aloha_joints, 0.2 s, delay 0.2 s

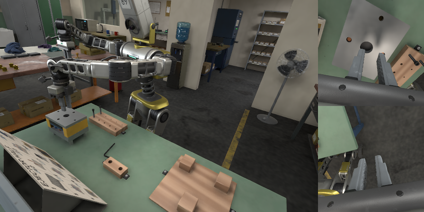R joints 89 72 -63 112 -80 114 29, 365 -340 291, 0 0 -100, 23 -97 0, 17. L joints 95 10 -97 72 96 -86 2, 503 15 163, 0 0 -100, -86 -51 0, 24. Torso joints 467. Base. Camera 667 821 590, -62 -63 -47, -74 66 9
[1.652, 0.180, -1.693, 1.254, 1.676, -1.495, 0.031, 0.22, 1.560, 1.263, -1.103, 1.956, -1.388, 1.992, 0.501, 0.16, 0.467, 0.000, 0.000, 0.000]

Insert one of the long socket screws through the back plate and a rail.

[1.654, 0.210, -1.711, 1.563, 1.655, -1.446, 0.611, 0.22, 1.561, 1.262, -1.102, 1.956, -1.388, 1.993, 0.502, 0.16, 0.467, 0.000, 0.000, 0.000]
